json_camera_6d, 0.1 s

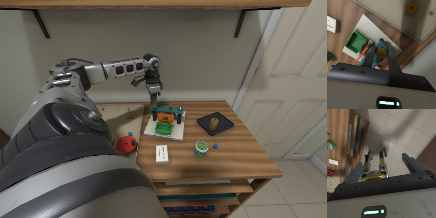R 365 130 48, 0 80 60, 60 48 -64, 110. L -51 -30 649, 0 80 60, -29 -57 77, 36. Base. Head 53 37. Camera 498, 0 -80 -60
{"right": {"position": [0.365, 0.130, 0.048], "rotation": [0.802, -0.361, 0.476, 0.598, 0.483, -0.640], "gripper": 0.110}, "left": {"position": [-0.051, -0.030, 0.649], "rotation": [-0.957, 0.176, -0.230, -0.290, -0.573, 0.766], "gripper": 0.036}, "base": [0.000, 0.000, 0.000], "head": [0.930, 0.647]}

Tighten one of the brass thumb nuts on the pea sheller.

{"right": {"position": [0.365, 0.130, 0.048], "rotation": [0.802, -0.361, 0.476, 0.598, 0.483, -0.640], "gripper": 0.110}, "left": {"position": [-0.051, -0.030, 0.649], "rotation": [-0.999, 0.032, -0.039, -0.050, -0.598, 0.800], "gripper": 0.000}, "base": [0.000, 0.000, 0.000], "head": [0.928, 0.647]}
